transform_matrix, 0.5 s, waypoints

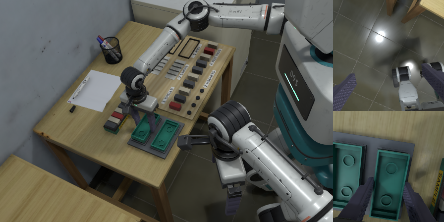R 581 -189 42, -1 1 -100, 82 -57 -1, 55. L 385 214 300, 0 0 -100, 0 -100 0, 128. Base. Camera 493 542 1036, 0 -62 -79, -99 13 -10
right matrix: 0.574 0.819 -0.008 0.581 0.819 -0.574 0.009 -0.189 0.003 -0.012 -1.000 0.042; gripper: 0.055
left matrix: 1.000 0.001 0.000 0.385 0.001 -1.000 -0.001 0.214 0.000 0.001 -1.000 0.300; gripper: 0.128
base: 0.000 0.000 0.000

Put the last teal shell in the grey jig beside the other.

right matrix: 0.573 0.819 -0.008 0.581 0.819 -0.573 0.009 -0.188 0.003 -0.012 -1.000 0.030; gripper: 0.052
left matrix: 1.000 0.001 0.000 0.385 0.001 -1.000 -0.001 0.214 0.000 0.001 -1.000 0.299
